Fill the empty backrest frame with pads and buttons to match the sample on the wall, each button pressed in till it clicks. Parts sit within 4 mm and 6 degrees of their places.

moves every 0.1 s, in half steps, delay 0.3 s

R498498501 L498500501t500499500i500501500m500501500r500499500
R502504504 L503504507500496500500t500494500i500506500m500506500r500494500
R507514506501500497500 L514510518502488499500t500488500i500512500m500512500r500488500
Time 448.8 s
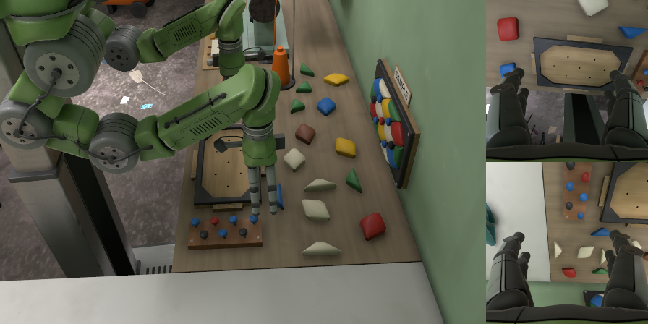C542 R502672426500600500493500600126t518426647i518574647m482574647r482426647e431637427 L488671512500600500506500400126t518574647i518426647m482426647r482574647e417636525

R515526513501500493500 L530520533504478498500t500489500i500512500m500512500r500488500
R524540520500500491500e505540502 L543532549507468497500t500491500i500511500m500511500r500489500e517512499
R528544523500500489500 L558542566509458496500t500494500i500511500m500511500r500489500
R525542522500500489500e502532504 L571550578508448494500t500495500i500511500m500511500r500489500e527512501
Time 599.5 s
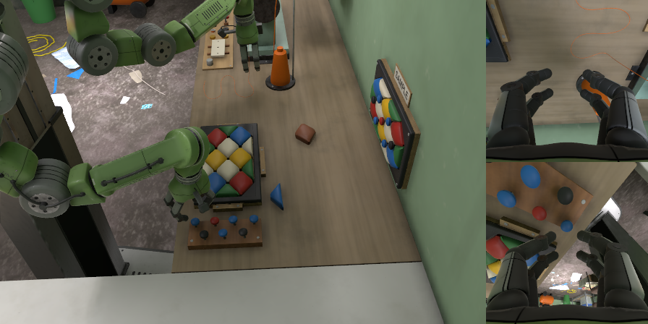C542 R458704441488597521413500451031t518476646i518524647m482523647r482477646e390657418 L501686582508600506501494600047t518531646i518469647m482469646r482531646e434640535

R497524499
R497526499t500502500i500497500m500497500r500503500
R500520500t500505500i500495500m500495500r500505500
R499514498i500495500m500495500
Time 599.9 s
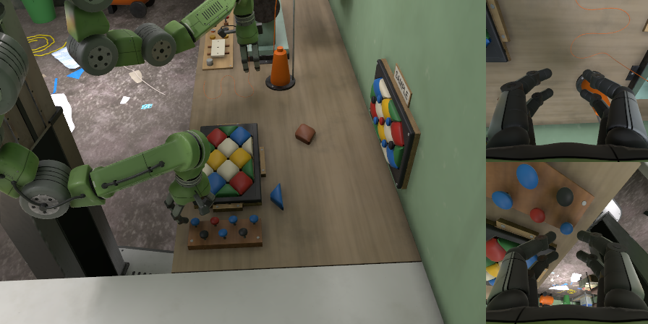C542 R457707441488597521413500451031t518476646i518524647m482523647r482477646e390658418 L501686582508600506501494600047t518531646i518469647m482469646r482531646e435640535

R497508499t500505500i500495500m500495500r500505500
Rt500505500i500495500m500495500r500505500
R497500499t500501500i500498500m500499500r500501500
Rt500503498i500493497m500495498r500505498
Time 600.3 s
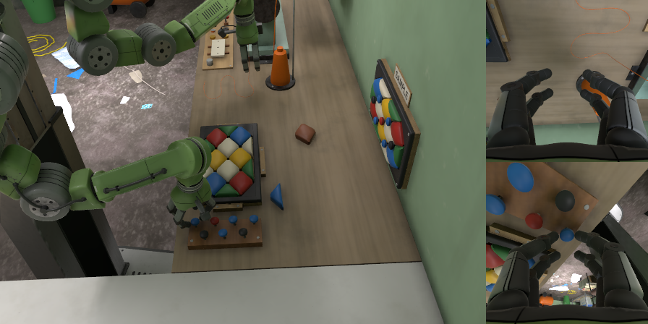C542 R458711441488597521413500451022t518481646i518519647m482519647r482481647e389660418 L501686582508600506501494600047t518531646i518469647m482469646r482531646e435640535

Rt500506497i500488495m500491496r500509496
Rt500509496i500486494m500489495r500511495
R499498498t500509497i500488496r500508497
R499490498t500510497i500488496
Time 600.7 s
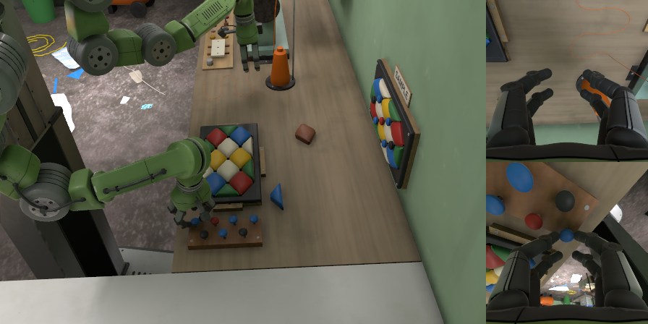C542 R458711442488597521413500451019t518482646i518517646m482515646r482486646e389660418 L501686582508600506501494600047t518531646i518469647m482469646r482531646e435640535

R497478499
R498456501500502500500t500509497
R502440510500506500500
R516438541497522499500
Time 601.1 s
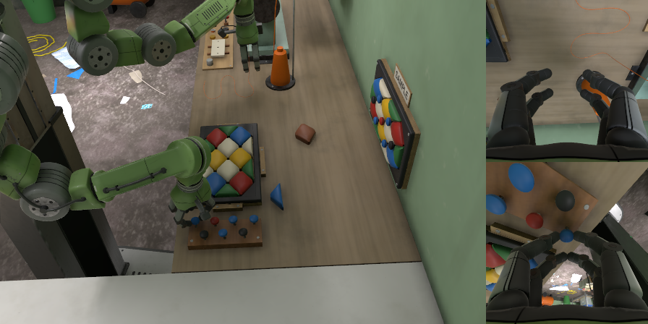C542 R458710441488597521413500451018t518483646i518517646m482507642r482493643e389660418 L501686582508600506501494600047t518531646i518469647m482469646r482531646e435640535

R530448572494540501500
R539468592494550501500
R541488602496556500500
R542496606497560497500
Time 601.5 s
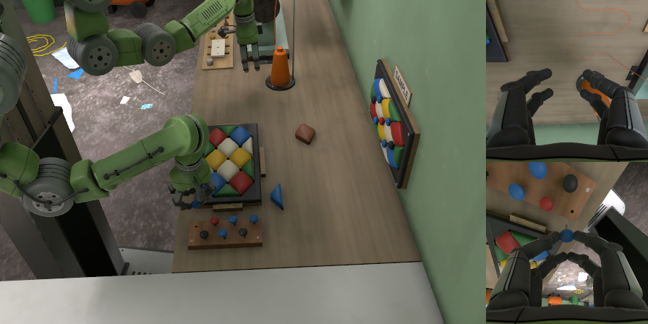C542 R460698448491597520408500462018t518483646i518517646m482507642r482493643e392657419 L501686582508600506501494600047t518531646i518469647m482469646r482531646e435640535

R542498606498560496500
R542498606501560497500
R542498606501560497500
R542498604503560497500
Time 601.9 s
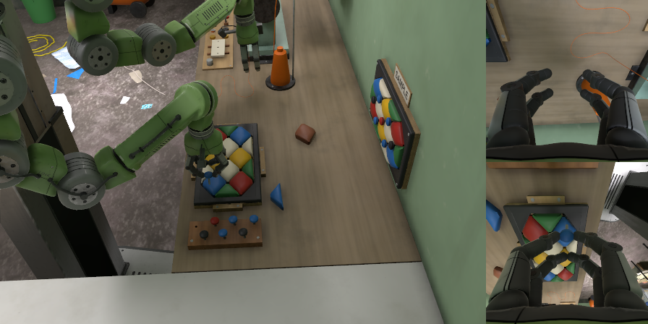C542 R470695470500598518400499504018t518483646i518517646m482507642r482494643e404660425 L501686582508600506501494600047t518531646i518469647m482469646r482531646e435640535

R543500603504558494500
R544500605506558493500
R541502602508558494500
R535512583508548494500
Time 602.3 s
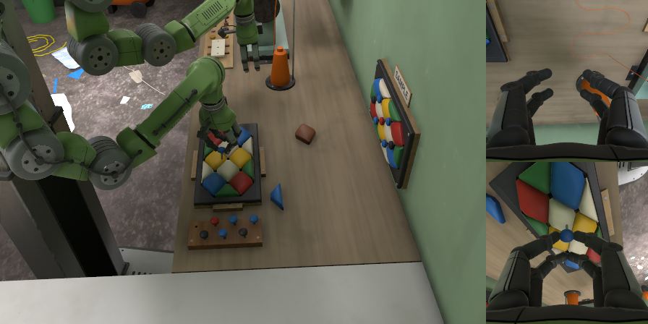C542 R480695494509598515412501547018t518483646i518517646m482507642r482494643e416659438 L501686582508600506501494600047t518531646i518469647m482469646r482531646e434640534

R525520561507536495500
R512524532505520498500
R504522509
R501516497504502498500
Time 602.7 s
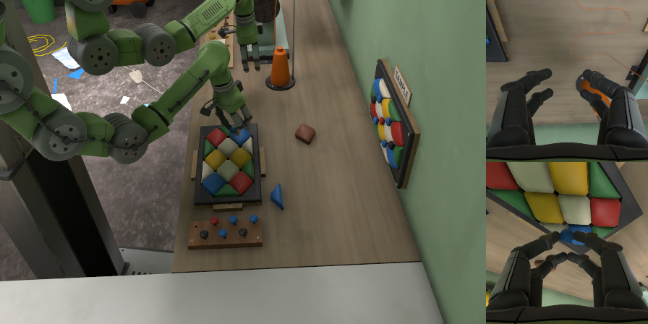C542 R489697515517598513436501577018t518483646i518517646m482507642r482494643e424654452 L501686582508600506501494600047t518531646i518469647m482469646r482531646e434640534

R498508496
hold
hold
hold
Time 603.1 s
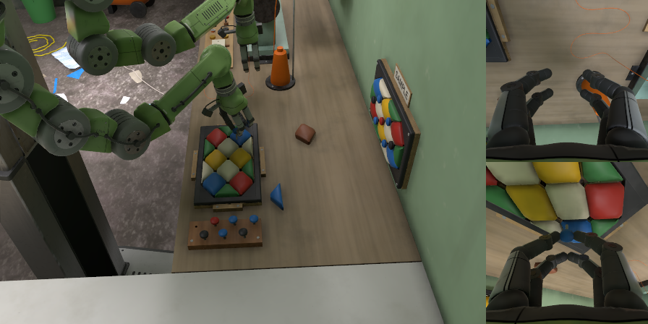C542 R490701517519597514442500581018t518483646i518517646m482507642r482493643e425653454 L501686582508600506501494600047t518531646i518469647m482469646r482531646e434640534

R506498489
R511500480
R509504481
R505506487
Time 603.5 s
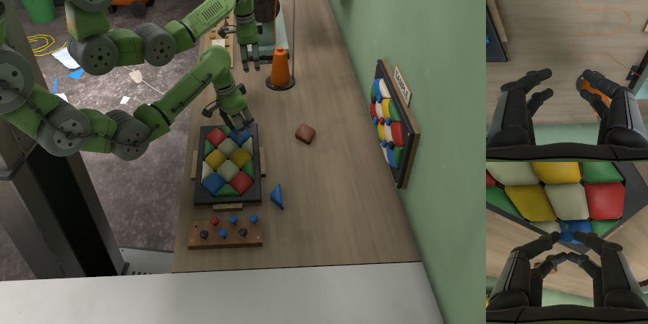C542 R490702517519597514441500581018t518483646i518517646m482507642r482494643e424653454 L501686582508600506501494600047t518531646i518469647m482469646r482531646e434640534

R501512493
R499518498
R497520499
R497520499
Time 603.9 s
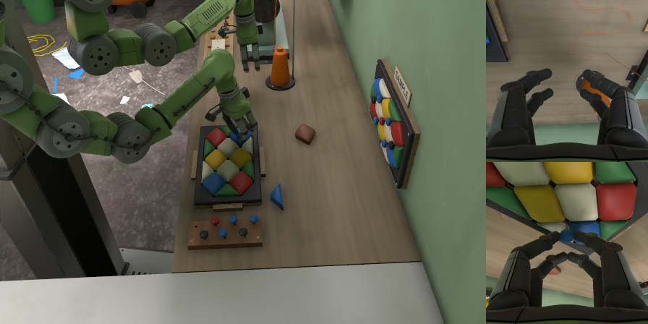C542 R492703514519597514441499581018t518483646i518517646m482507642r482493643e425654452 L501686582508600506501494600047t518531646i518469647m482469646r482531646e434640534

R497516497
R499512498
R497510499
R497506499
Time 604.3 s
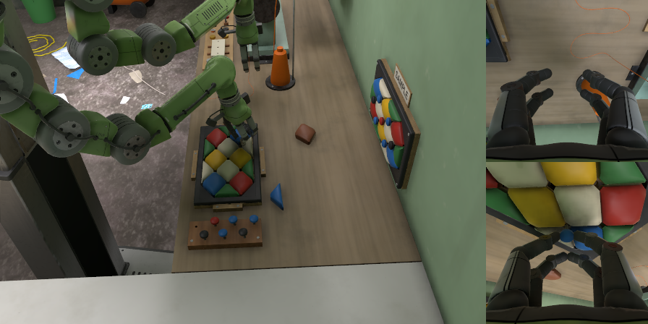C542 R492708514519597514441500581018t518483646i518517646m482507642r482493643e425655452 L501686582508600506501494600047t518531646i518469647m482469646r482531646e434640534

R497504499
hold
hold
hold
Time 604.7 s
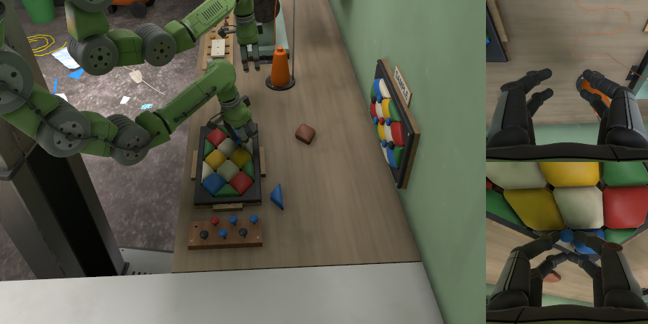C542 R492710514519597514441500581018t518483646i518517646m482507642r482493643e424655452 L501686582508600506501494600047t518531646i518469647m482469646r482531646e434640534

hold
hold
R498498496
hold
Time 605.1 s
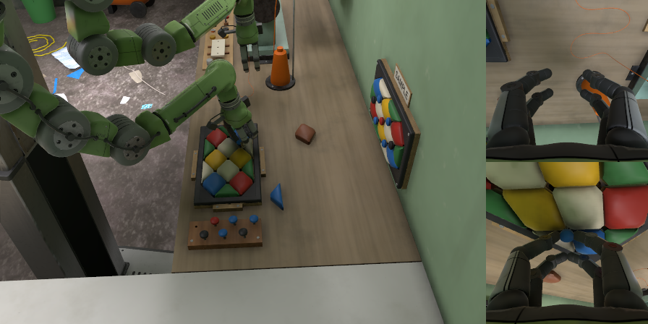C542 R492710514519597514441500581018t518483646i518517646m482507642r482493643e424655452 L501686582508600506501494600047t518531646i518469647m482469646r482531646e434640534

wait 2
R497496499t500504499i500493498m500499500r500501500
Rt500499500i500499500m500499500r500501500
Ri500501500m500501500r500499500
Rt500499500i500502500m500502500r500498500
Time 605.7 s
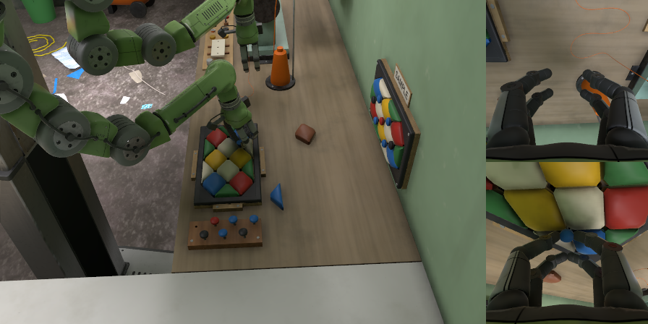C542 R493710514519597514441500581018t518483646i518517646m482507642r482494643e424655452 L501686582508600506501494600047t518531646i518469647m482469646r482531646e434640534

Rt500499500i500502500m500503500r500497500
Rt500498500i500502500
hold
Rm500505502r500494502
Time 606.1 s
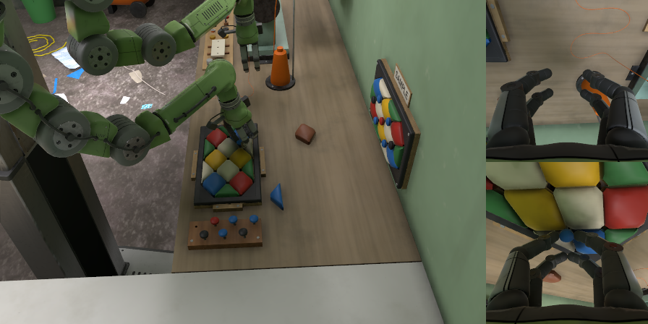C542 R492710514519597514441500581021t518481646i518518647m482508643r482493643e424655452 L501686582508600506501494600047t518531646i518469647m482469646r482531646e434640534

Rm500507503r500492503
Rm500508503r500491503
R497496497m500506502
Rm500504501r500496501
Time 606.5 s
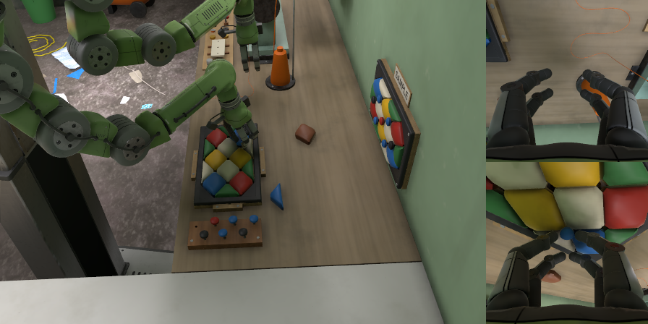C542 R492710514519597514441500581025t518479647i518520647m482511643r482490643e424655452 L501686582508600506501494600047t518531646i518469647m482469646r482531646e434640534

R499498498
hold
Rm500501500
R497494499t500505500i500495500m500496500r500505500
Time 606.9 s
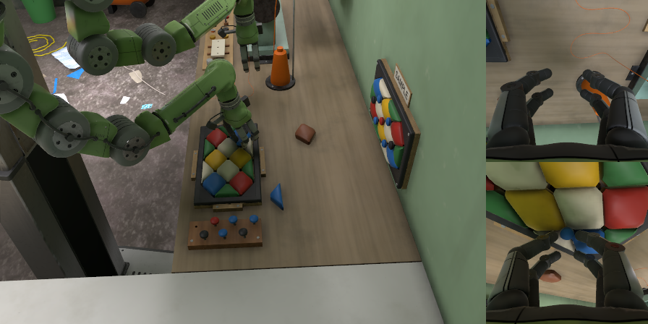C542 R492710514519597514441500581025t518479647i518520647m482519646r482481646e424655451 L501686582508600506501494600047t518531646i518469647m482469646r482531646e434640534

R497488499
R497486499t500505500i500495500
R497486499t500505500i500495500m500496500r500505500
R497488499t500505500i500495500m500496500r500505500
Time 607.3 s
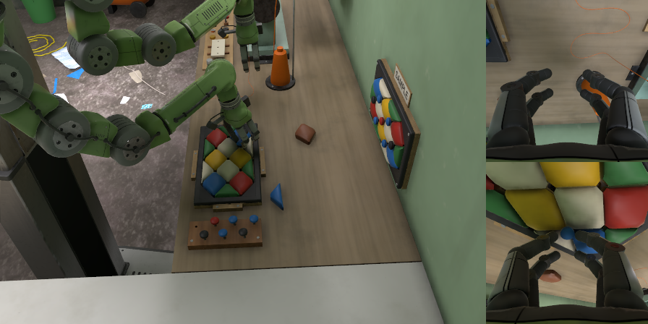C542 R493709514519597514441500581023t518480647i518520647m482519646r482481647e424655452 L501686582508600506501494600047t518531646i518469647m482469646r482531646e434640534

Rt500505500i500495500m500496500r500505500
Rm500496500
R497500499t500503499i500495498m500496499r500504499
R497504499t500506498i500490496m500491497r500509497
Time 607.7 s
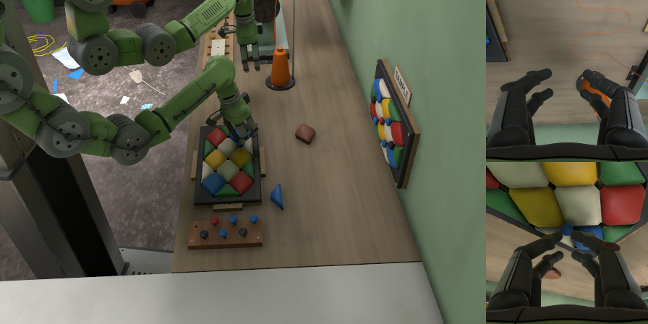C542 R492707514519597514441500581010t518487647i518513647m482514646r482487647e425655452 L501686582508600506501494600047t518531646i518469647m482469646r482531646e434640534

R497508499t500501500i500499500m500499500r500501500
R497512499t500498501i500502501r500498501
R497512499
R498514496i500504502m500501501
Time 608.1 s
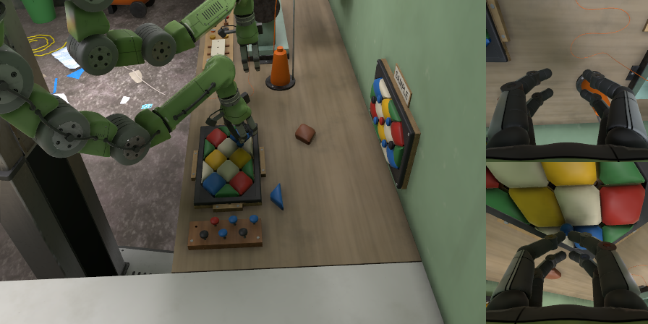C542 R492707514519597514441500581000t518492646i518507645m482509645r482492646e425655452 L501686582508600506501494600047t518531646i518469647m482469646r482531646e434640534

Ri500506503
Ri500507504
R498510496i500508504
Ri500508505
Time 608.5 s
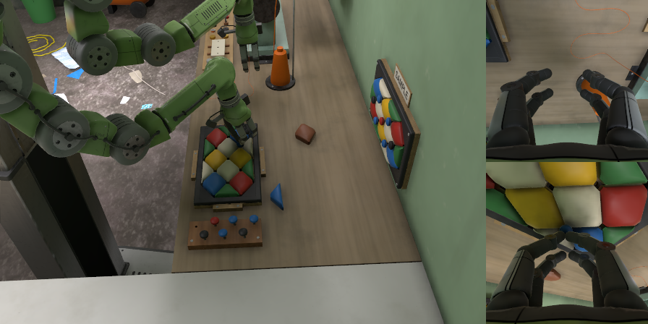C542 R492708514519597515441499581000t518490647i518505644m482510646r482491646e425655452 L501686582508599506501494600047t518531646i518469647m482469646r482531646e434640534

R498502495i500509505 L493498505
R498486495i500510506 L483498516
R495474478500510500500t500494500i500516505m500506500r500494500 L470498531
R490466448499528503500t500489500i500515501m500511500r500488500 L454496549503500501500
R484474413499546507500t500487500i500510498m500513500r500487500e493510484 L446496557e485490515
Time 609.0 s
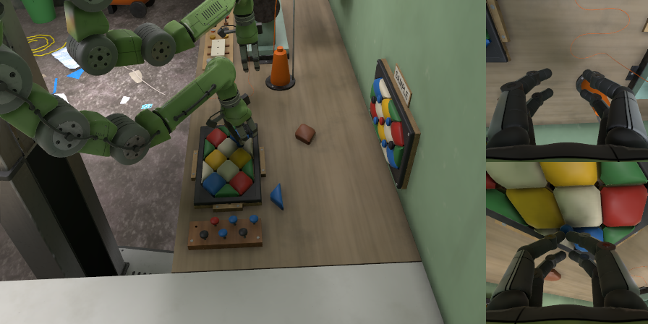C542 R492708514519597514441499581001t518490647i518507645m482510647r482491647e425655452 L501686582508600506501494600047t518531646i518469647m482469646r482531646e434640535

R482486390499558507500i500504497 L447498554
R481496377499566507500t500496500i500500498r500495500 L458498543
R481500373497570508500 L471498528503500501500
R483500372496570506500 L485498515
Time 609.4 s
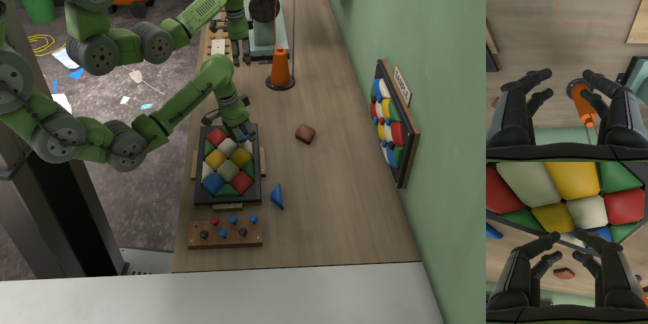C542 R491703503518598510458499591027t518481647i518523649m482518647r482482646e422657447 L492686592508599507501493600047t518531646i518469647m482469646r482531646e431639537

R483500372495568504500
R481500373494568501500
R479500374493570499500
R481500373493570499500
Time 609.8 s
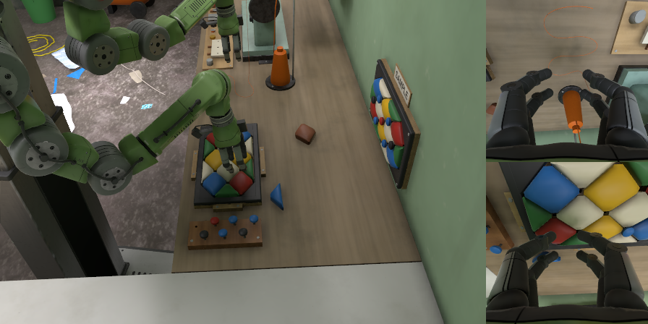C542 R487702476517599501508498600031t518477647i518524647m482523647r482477647e415662435 L486686599507599507501493600047t518531646i518469647m482469646r482531646e430638539

R481502373492570497500
R482502385493564494500
R484502404493552494500
R488504429494538496500
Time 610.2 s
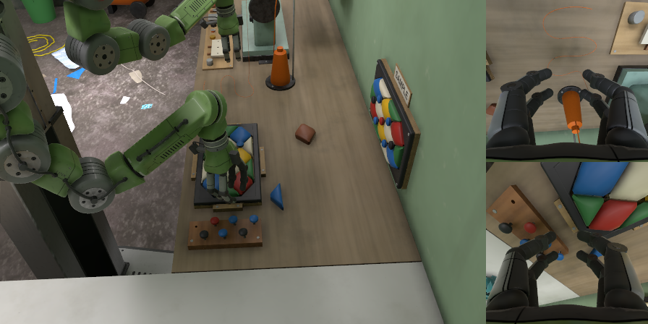C542 R483702448515598489556501583031t518477647i518524647m482524647r482477647e407665426 L486686600507599507501493600047t518531646i518469647m482469646r482531646e430638539

R493506455497524497500
R495506474497514499500
R496504486
R498502495
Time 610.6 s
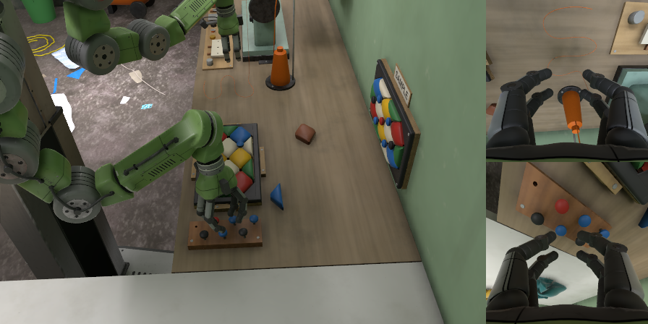C542 R480703427512597481584500555031t518477647i518524647m482524647r482477647e402667421 L486686600507599507501493600047t518531646i518469647m482469646r482531646e430638539

hold
R497500499
hold
hold
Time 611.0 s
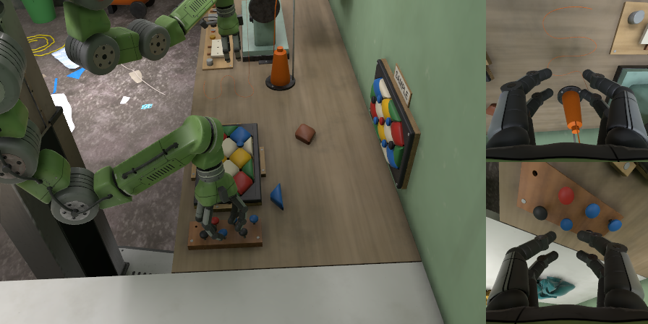C542 R480704424511597479587501550031t518477647i518524647m482524647r482477647e401667421 L486686600507599507501492600047t518531646i518469647m482469646r482531646e430638539

R497510499
R496520502501500497500
R496524502
R497526499t500503500i500497500m500497500r500503500
R497522499t500505500i500495500m500495500r500505500
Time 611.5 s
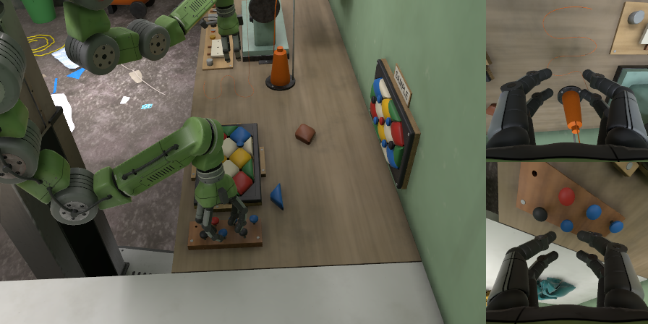C542 R480705424511597479587501550031t518477647i518524647m482524647r482477647e401667421 L486686600507599507501492600047t518531646i518469647m482469646r482531646e430638539

R497514499500500500500t500505500i500495500m500495500
R497508499t500505500i500494500m500495500r500505500
Rt500505500i500495500m500495500r500505500
Rt500502499i500497499m500497499r500503499
